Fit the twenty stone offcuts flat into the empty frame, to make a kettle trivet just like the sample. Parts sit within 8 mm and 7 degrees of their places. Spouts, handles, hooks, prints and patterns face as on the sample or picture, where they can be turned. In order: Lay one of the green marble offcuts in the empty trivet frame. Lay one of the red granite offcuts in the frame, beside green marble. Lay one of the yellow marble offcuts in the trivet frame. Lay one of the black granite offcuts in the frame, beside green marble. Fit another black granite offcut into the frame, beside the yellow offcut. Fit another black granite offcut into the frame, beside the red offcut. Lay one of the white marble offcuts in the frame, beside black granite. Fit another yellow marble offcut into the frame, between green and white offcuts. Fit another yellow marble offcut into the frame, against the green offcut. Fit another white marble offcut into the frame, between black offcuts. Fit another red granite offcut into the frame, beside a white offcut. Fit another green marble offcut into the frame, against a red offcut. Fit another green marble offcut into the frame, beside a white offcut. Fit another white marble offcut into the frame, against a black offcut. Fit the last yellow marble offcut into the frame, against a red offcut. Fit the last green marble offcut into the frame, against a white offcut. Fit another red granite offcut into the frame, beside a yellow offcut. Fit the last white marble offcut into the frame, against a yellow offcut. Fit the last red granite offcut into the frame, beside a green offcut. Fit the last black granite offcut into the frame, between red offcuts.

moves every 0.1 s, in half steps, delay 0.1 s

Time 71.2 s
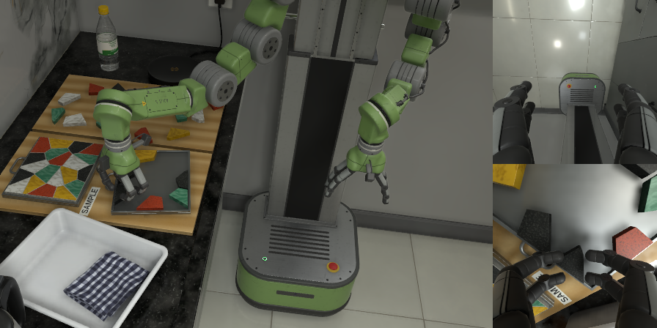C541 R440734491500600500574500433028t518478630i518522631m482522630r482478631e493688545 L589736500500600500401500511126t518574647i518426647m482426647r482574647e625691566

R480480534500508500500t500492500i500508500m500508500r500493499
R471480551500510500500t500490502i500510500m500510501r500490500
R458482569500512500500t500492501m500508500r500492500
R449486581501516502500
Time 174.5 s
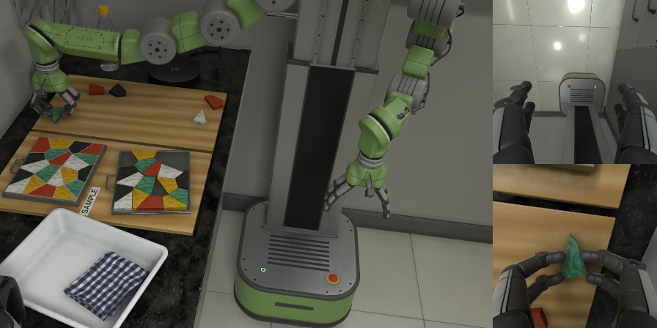C541 R379737571500600500400500497018t518481630i518515631m482523631r482475631e457674570 L587736487500600500401500512126t518574647i518426647m482426647r482574647e623693552

R504452503
R504444503
R504446503
R503458501
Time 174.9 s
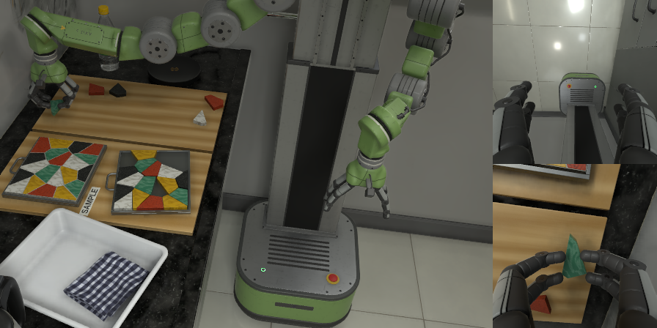C541 R379729571499600500400499497018t518481630i518515631m482523631r482475631e457673570 L587736487500600500401500512126t518574647i518426647m482426647r482574647e623693552

R501472502m500496498r500506497
R501484502t500502499i500495498m500495498r500507497
R503492501
hold
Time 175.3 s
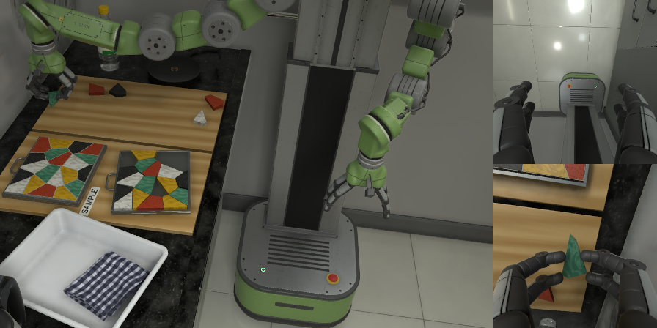C541 R379723571500600500400500497018t518481630i518515631m482523631r482475631e456670570 L587736487500600500401500512126t518574647i518426647m482426647r482574647e623693552

hold
Re500490500 Le500502500
hold
hold
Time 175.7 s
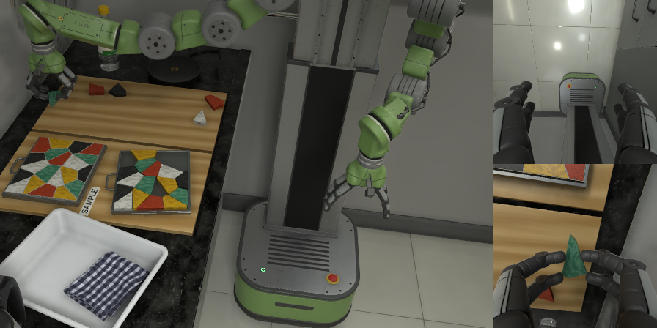C541 R379722571500600500400500497018t518481630i518515631m482523631r482475631e456669570 L587736487500600500401500512126t518574647i518426647m482426647r482574647e623693552

hold
B499504500
B494514500
B486528501
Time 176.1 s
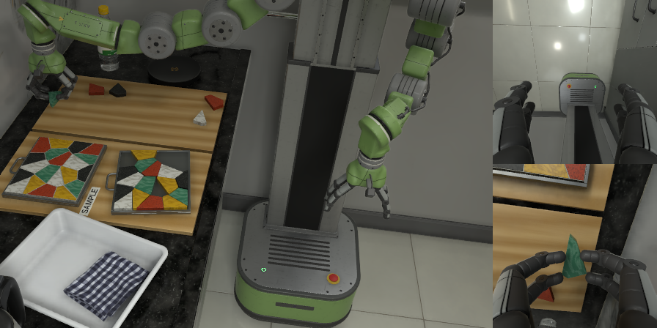C541 R380723571500600500400500497018t518481630i518515631m482523631r482475631e457669570 L587736487500600500401500512126t518574647i518426647m482426647r482574647e624694552

B480540501
B478547501
B479546501
B482539501
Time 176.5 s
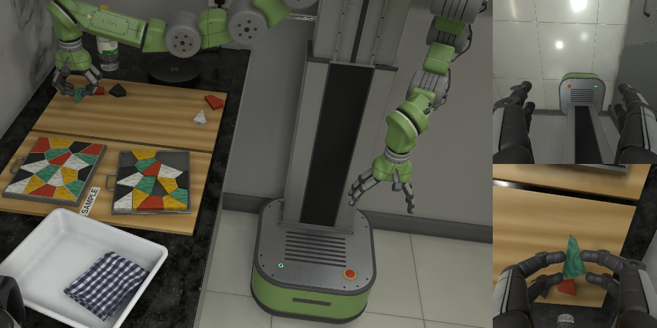C541 R399722577499600500400499497018t518481630i518515631m482523631r482475631e473670576 L607736494500600500401500512126t518574647i518426647m482426647r482574647e640694558

B488526501
hold
hold
hold
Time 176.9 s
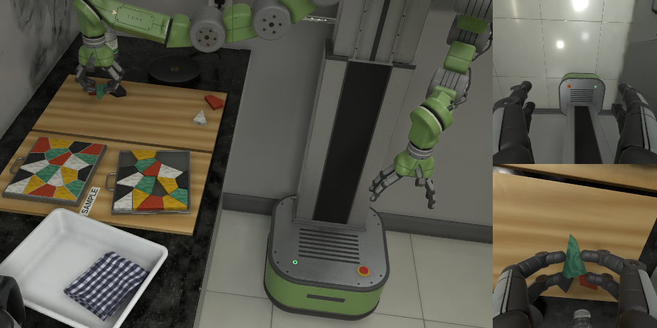C541 R410721580499600500400499497018t518481630i518515631m482523631r482475631e486669579 L618736497499600500401499512126t518574647i518426647m482426647r482574647e653694562

hold
hold
hold
hold
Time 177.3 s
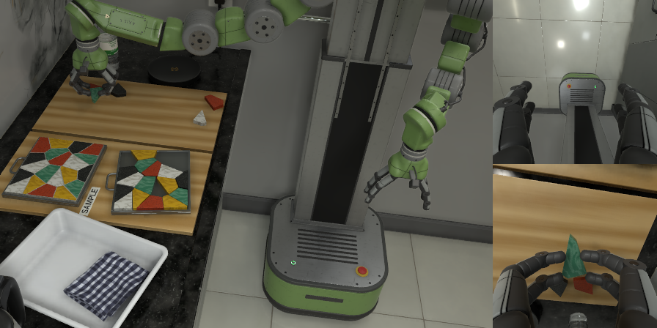C541 R407723579500600500400500497018t518481630i518515631m482523631r482475631e485669579 L615736496500600500401500512126t518574647i518426647m482426647r482574647e652694562

Rt500502500
hold
L497500499
R503498501500498500500
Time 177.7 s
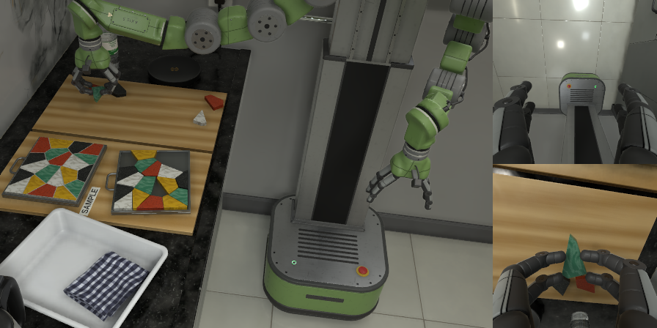C541 R408723579500600500400500497018t518481630i518515631m482523631r482475631e485669579 L616736496500600500401500512126t518574647i518426647m482426647r482574647e652694562

R510496497500492500500
R514496492500482500500
R522498486500466500500
R527500478500452500500
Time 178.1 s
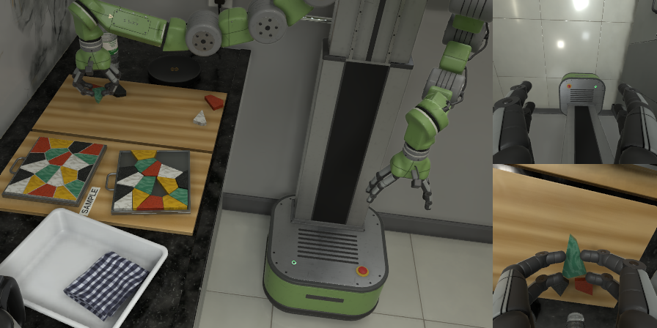C541 R409723578500600500401500487018t518481630i518515631m482523631r482475631e486670579 L616736496500600500401500512126t518574647i518426647m482426647r482574647e652694562

R535504469500434500500
R541502463500420500500
R547502457500410500500
R551502456499402498500
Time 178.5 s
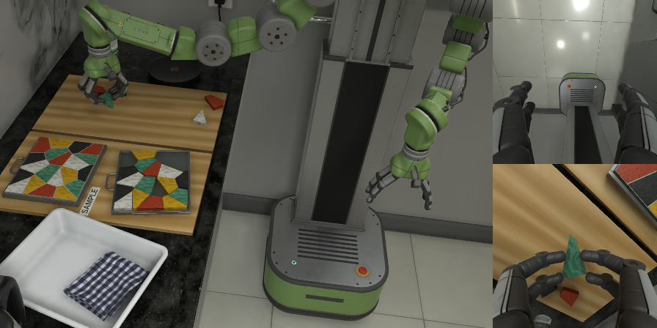C541 R417724570499600500421499439018t518481630i518515631m482523631r482475631e492676576 L616736496500600500401500512126t518574647i518426647m482426647r482574647e652694562

R552502455499400498500
R552502455499400498500
R551504453500400500500
R551504453500400500500
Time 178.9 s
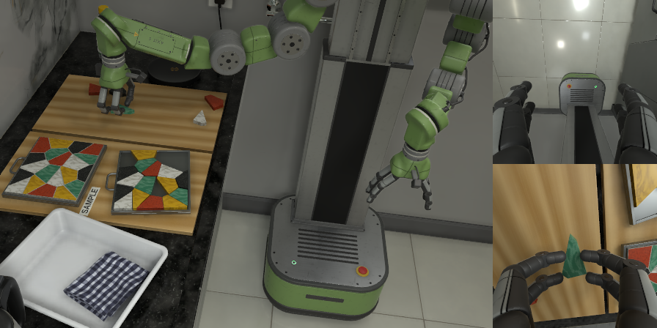C541 R429725559499600500492500400018t518481630i518515631m482523631r482475631e504681571 L616736496500600500401500512126t518574647i518426647m482426647r482574647e652694562

R552502455501400497500
R551502456501400497500
R551504456500400500500
R551504453500398500500
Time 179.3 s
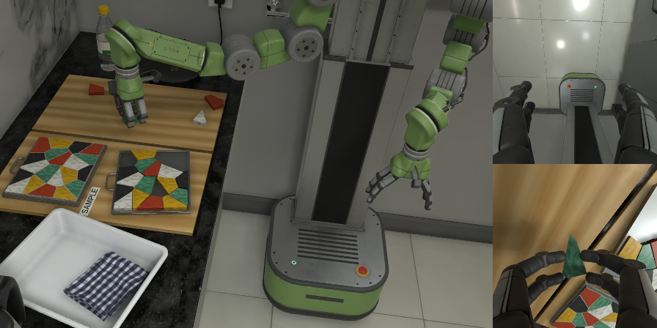C541 R440726549500600500562500422018t518481630i518515631m482523631r482475631e513681567 L616736496500600500401500512126t518574647i518426647m482426647r482574647e652694562

R551502453499400498500
R551502456499400498500
R551504456500400500500
R551502453500400500500
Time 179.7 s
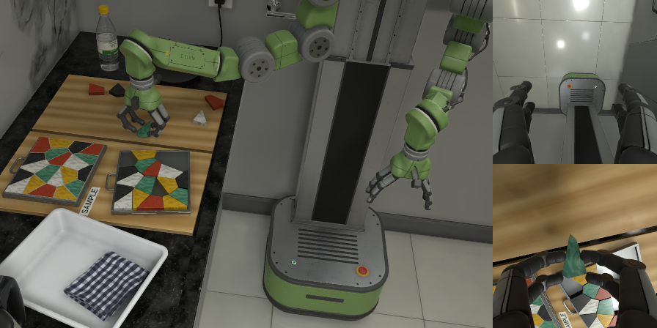C541 R451727538500600500599500486018t518481630i518515631m482523631r482475631e521681565 L616736496500600500401500512126t518574647i518426647m482426647r482574647e652694562

R552502455499400498500
R551502456499400498500
R551504456500400500500
R551504456500402500500
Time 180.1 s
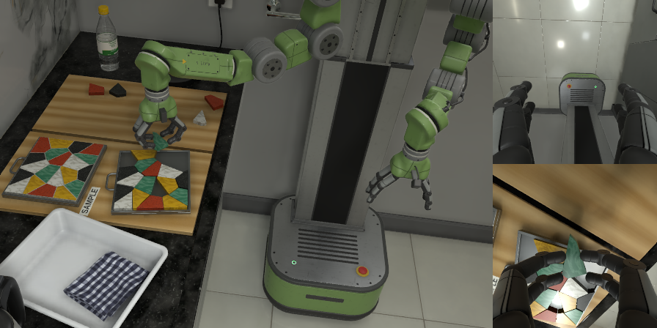C541 R460727529500600500587500549018t518481630i518515631m482523631r482475631e526680564 L616736496500600500401500512126t518574647i518426647m482426647r482574647e652694562

R547502457500410500500
R541500463499420498500
R534502472499436498500
R527502478498450501500
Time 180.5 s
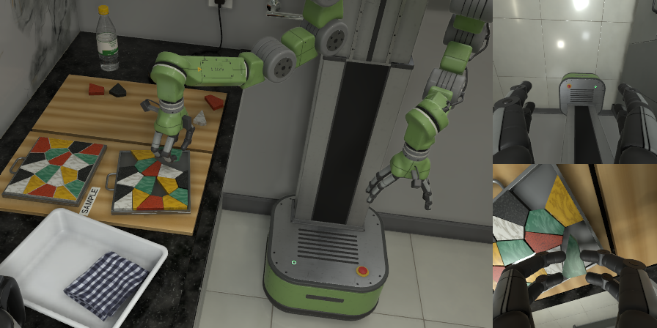C541 R469728520500600501540499592018t518481630i518515631m482523631r482475631e532678562 L616736496500600500401500512126t518574647i518426647m482426647r482574647e652694562

R517504486498466501500
R512510493499480498500
R507512496499490498500
R503508498500494500500
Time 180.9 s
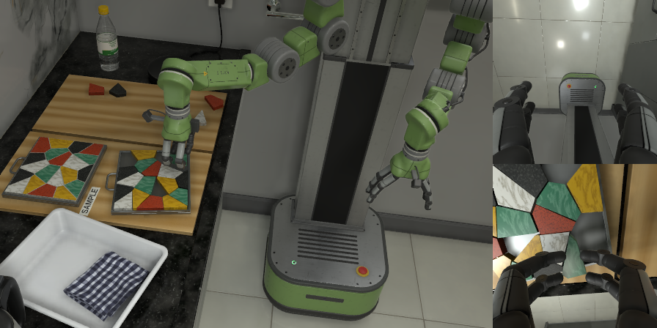C541 R473730517500600500518500598018t518481630i518515631m482523631r482475631e534678562 L616736496500600500401500512126t518574647i518426647m482426647r482574647e652694562

R503504501
R503502501
hold
Re504488503
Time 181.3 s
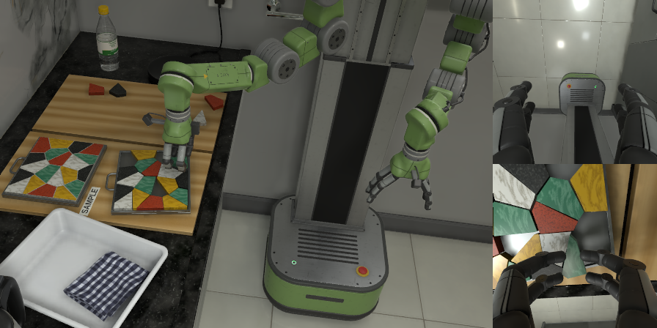C541 R473732517500600501516499599018t518481630i518515631m482523631r482475631e534679562 L616736496500600500401500512126t518574647i518426647m482426647r482574647e652694562

hold
Re504490503
hold
hold
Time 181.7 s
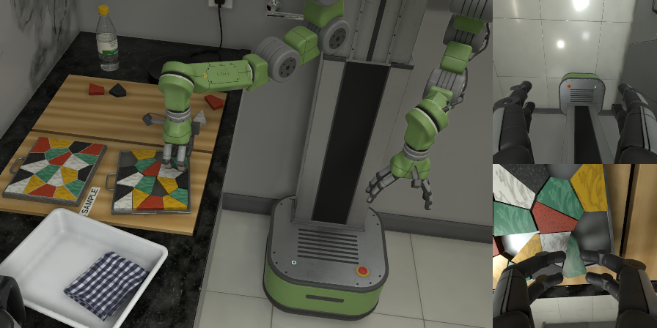C541 R473732517500600500516500599018t518481630i518515631m482523631r482475631e534678562 L616736496500600500401500512126t518574647i518426647m482426647r482574647e652694562

R502498503500502500500
R501500506498506501500
R501502506498506501500
R502502503500504500500
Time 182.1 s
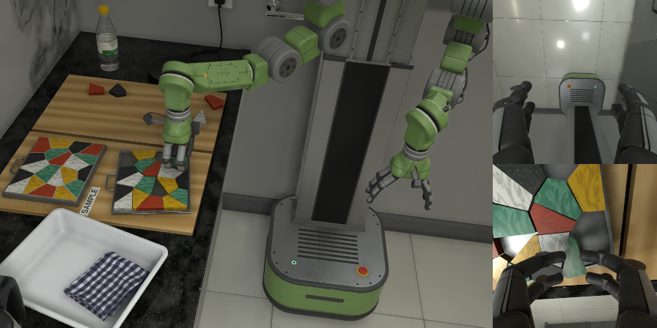C541 R473732517500600500519500598018t518481630i518515631m482523631r482475631e534678563 L616736496500600500401500512126t518574647i518426647m482426647r482574647e652694562

R502504503
R503506501
R503508501
R503508501
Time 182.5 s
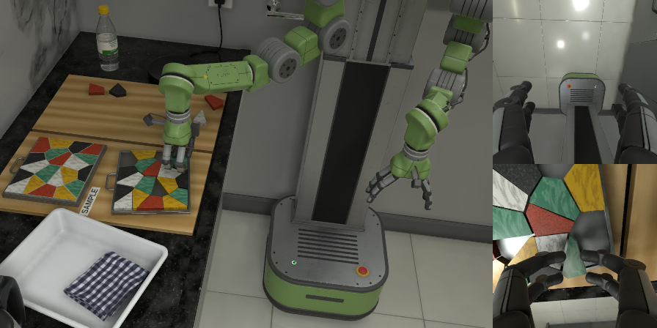C541 R473734517500600500520500598018t518481630i518515631m482523631r482475631e535679563 L616736496500600500401500512126t518574647i518426647m482426647r482574647e652694562

R501506502
R500504500i500496498m500496498r500505498
Rt500501499i500499499m500499499r500502499
R503500501t500499500i500501500m500501500r500499500
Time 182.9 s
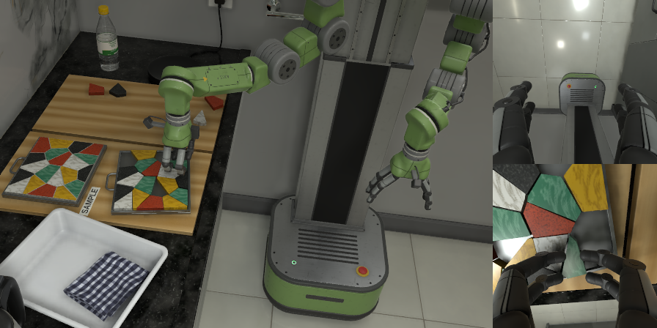C541 R473735517500600500520500598018t518481630i518515631m482523631r482475631e534680563 L616736496500600500401500512126t518574647i518426647m482426647r482574647e652694562

Rt500498500i500502500r500498500
Rt500497500i500503500m500502500r500497500
Rt500493500i500510500m500506500r500494500
Ri500511500m500505500r500496500
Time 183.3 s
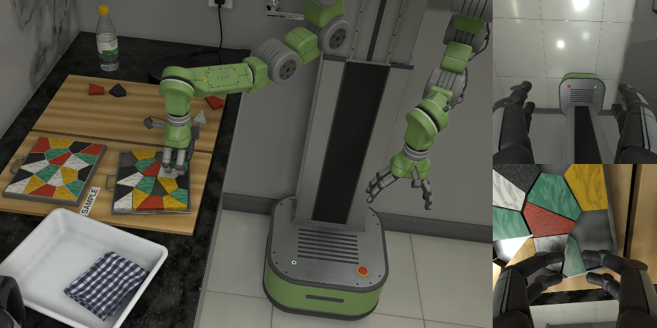C541 R473735517500600500520500598024t518478630i518518631m482525630r482472631e535680563 L616736496500600500401500512126t518574647i518426647m482426647r482574647e652694562

Rt500495500m500502500r500499500
Rr500502500
Rr500503500
hold
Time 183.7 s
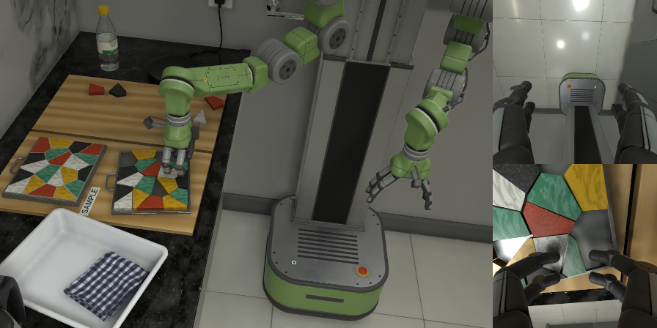C541 R473735517500600500520500598038t518473630i518527631m482527631r482472631e535680563 L616736496500600500401500512126t518574647i518426647m482426647r482574647e652694562

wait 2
R501494502
R502486503500502500500
R504480511500504500500
R508478523500508500500t500498500i500502500m500502500r500499500
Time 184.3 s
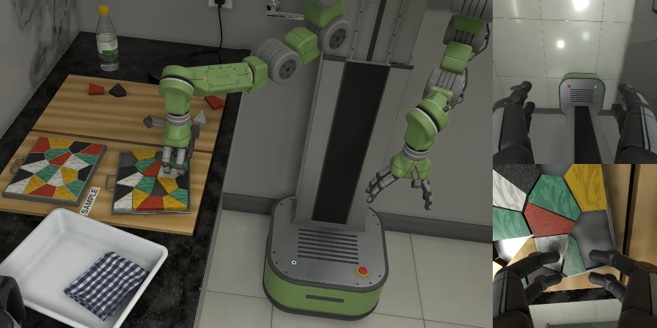C541 R473734517500600500520500598038t518473630i518527631m482527631r482473631e535679563 L616736496500600500401500512126t518574647i518426647m482426647r482574647e652694562

R515480542500514500500
R518482561500520500500e529516532
R525490582500526500500r500499500
R531496600500532500500
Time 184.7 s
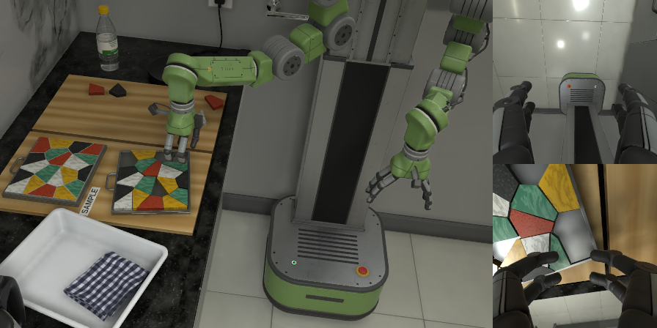C541 R475730526500600500530500595042t518471630i518529631m482529631r482472631e539680567 L616736496500600500401500512126t518574647i518426647m482426647r482574647e652694561

R533496612502538499500
R534498618502540499500
R534500623502540499500
R537502624502540499500
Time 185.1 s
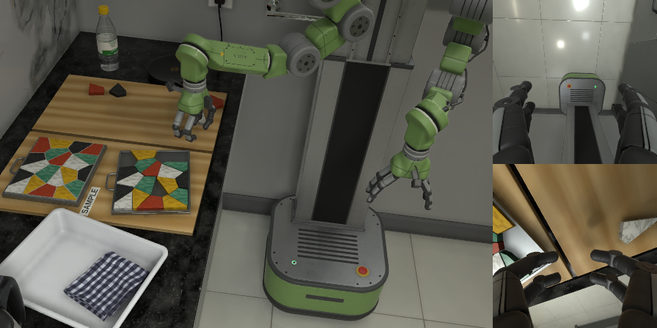C541 R482730548500600499554501584042t518471630i518529631m482529631r482471631e552682577 L616736496500600500401500512126t518574647i518426647m482426647r482574647e652694561

R536500622502540499500
R535500620502540499500
R531502609503536498500
R527504593503532498500
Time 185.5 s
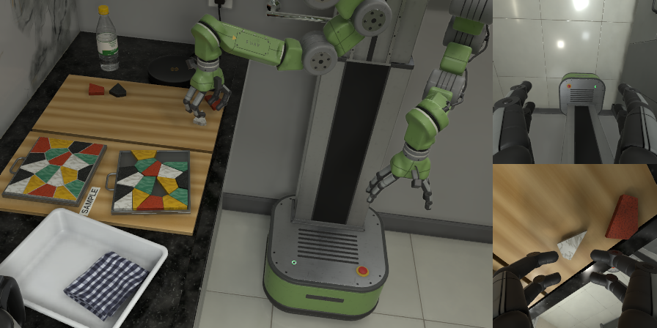C541 R489729574499600499576502565042t518471630i518529631m482529631r482471631e565681579 L616736496500600500401500512126t518574647i518426647m482426647r482574647e652694561

R521508575502526499500
R517514559502520499500
R513514539502512499500
R506510524503506501500
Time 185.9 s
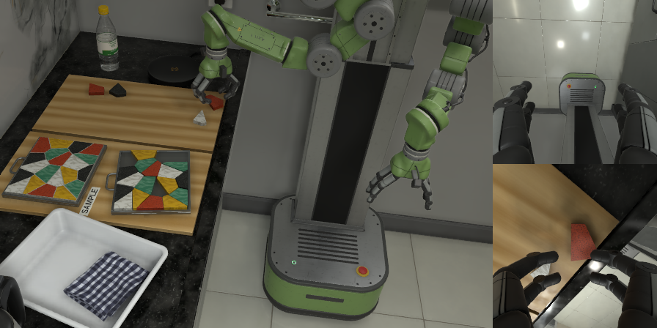C541 R494732592500600499588501547042t518471630i518529631m482529631r482471631e569682576 L616736496500600500401500512126t518574647i518426647m482426647r482574647e652694561

R504508511
hold
hold
hold
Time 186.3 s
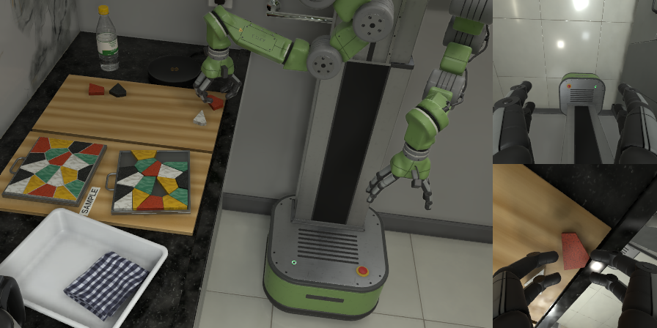C541 R495733594499600500589501546042t518471630i518529631m482529631r482471631e569682576 L616736496500600500401500512126t518574647i518426647m482426647r482574647e652694561

hold
hold
hold
R498502501
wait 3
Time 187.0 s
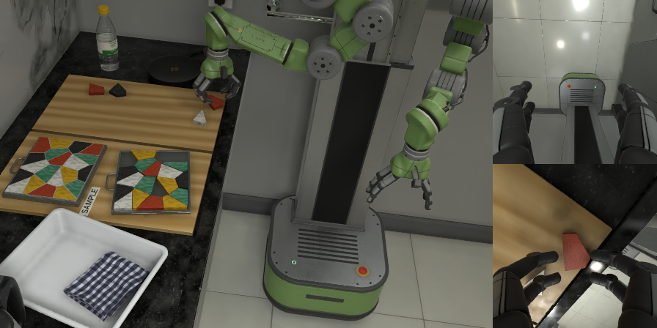C541 R494733594500600500589500546042t518471630i518529631m482529631r482471631e569683576 L616736496500600500401500512126t518574647i518426647m482426647r482574647e652694561

R501506502500502500500
R499512503
R499516503e496518500 Le500498500
R499518503e496522500 Le500496500
R499516503 L501498502
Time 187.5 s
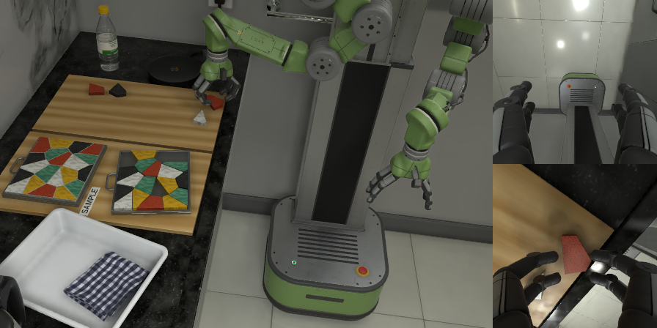C541 R494736594500600500589500545042t518471630i518529631m482529631r482471631e568686576 L616737496500600500401500512126t518574647i518426647m482426647r482574647e652694561

R501510502t500504500i500497500m500497500r500503500
Rt500506500i500495500m500495500r500505500
R500502500i500495500r500505500
Ri500495500m500495500r500505500
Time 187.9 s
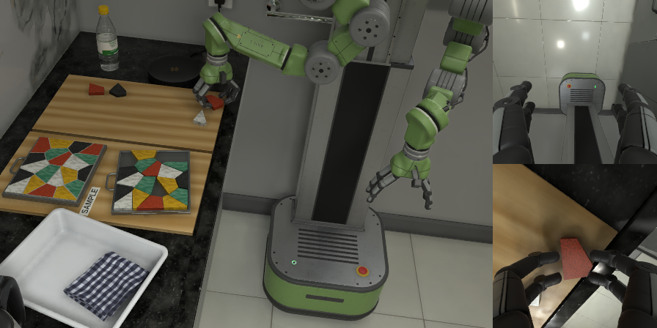C541 R494738594500600500589500545037t518474630i518527631m482527631r482473631e568687576 L616736496500600500401500512126t518574647i518426647m482426647r482574647e652694562

Ri500495499m500498500r500505499
R503500501t500496500i500495500m500499500r500501500
Rt500498500i500498499m500498499r500502499
Rt500501499i500495498m500495498r500505498
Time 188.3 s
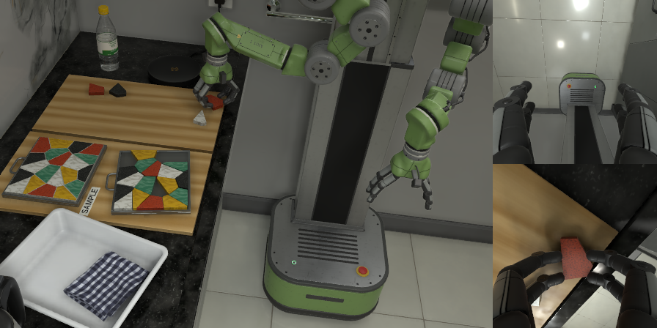C541 R494738594500600500589500545031t518476630i518523631m482525631r482476631e568687576 L616736496500600500401500512126t518574647i518426647m482426647r482574647e652694562

Ri500495497m500494498r500506497e496508500
Ri500495497r500507498
Rm500495498r500505498
Rt500501500i500497498m500496499r500504499
